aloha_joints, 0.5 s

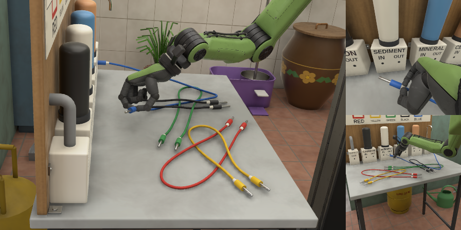R joints 12 24 90 -66 80, 581 -368 830, 43 23 -87, 39 -92 -5, 0, tips 17 37 106, 19 54 107, 7 45 63, -10 43 56. Torso joints 719. Base. Camera 1326 397 1317, -69 -59 -41, -68 73 9
[0.202, 0.424, 1.578, -1.144, 1.405, 0.00, 0.017, 0.037, 0.106, 0.019, 0.054, 0.107, 0.007, 0.045, 0.063, -0.010, 0.043, 0.056, 0.719, 0.000, 0.000, 0.000]

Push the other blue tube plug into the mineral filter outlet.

[0.218, 0.488, 1.629, -1.443, 1.677, 0.00, 0.019, 0.053, 0.097, 0.022, 0.039, 0.097, 0.007, 0.045, 0.063, -0.010, 0.043, 0.056, 0.719, 0.000, 0.000, -0.001]
